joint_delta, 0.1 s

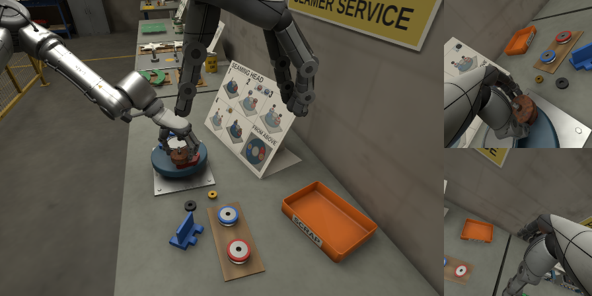R joints 120 28 -65 65 -99 97 -118, 602 116 1332, 0 0 -100, 100 0 0, 104, tips 9 -10 133, 25 112 135, 7 113 135, -11 113 131. L joints 49 116 -77 132 66 -22 36, 473 492 974, 0 0 -100, -97 24 0, 55, tips 13 -14 134, 26 -86 136, 7 -85 135, -11 -44 71. Torso joints 710. Camera 566 -138 1457, 5 80 -60, 100 -8 -2

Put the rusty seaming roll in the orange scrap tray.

L500500500500500500500495t500501500i500505500m500505500r500500500
